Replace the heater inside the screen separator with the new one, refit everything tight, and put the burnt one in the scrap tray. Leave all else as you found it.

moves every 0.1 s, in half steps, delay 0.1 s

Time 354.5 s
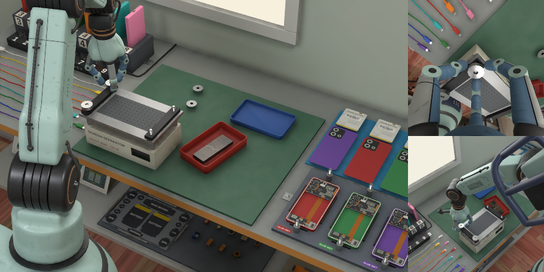C542 R433767608500600500600500499036t500474646i522513646m478513647e427658536

R500500500500392500500
R500500500500392500500
R500500500500392500500t500499500
R500500500499394498500
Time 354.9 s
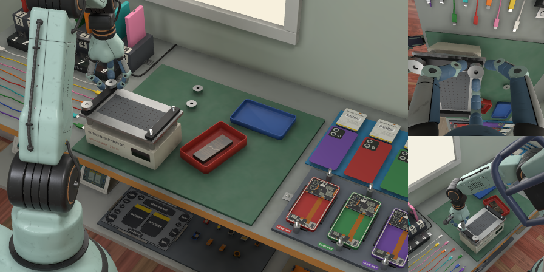C542 R433767608500600500568500573036t500474646i523513646m477513647e428658536

R500500500499394498500
R500500500500392500500
R500500500500392500500
R500500500500392500500
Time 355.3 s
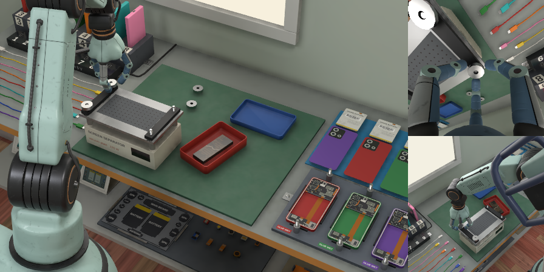C542 R433767608500600500494500600037t500473646i523513646m477513647e428658536

R500500500499390498500
R500500500499390498500
R500500500500392500500
R500500500500392500500
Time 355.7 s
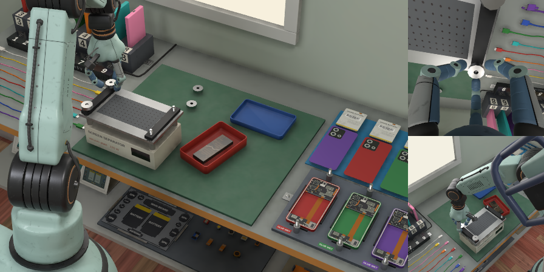C542 R433767608500600500422500562037t500473646i523513646m477513647e428658536

R500500500500392500500
R500500500500392500500
R500500500501392497500
R500500500501392497500
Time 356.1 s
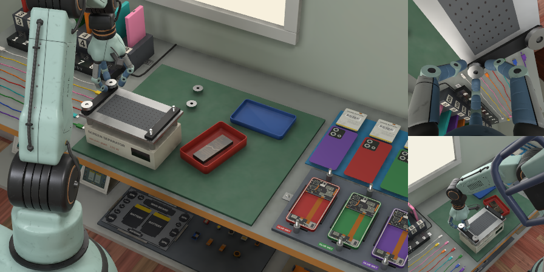C542 R433767608500600500401500485037t500473646i523513646m477513647e427658536

R500500500500394500500
R500500500500412500500
R500500500500430500500
R500500500500462500500
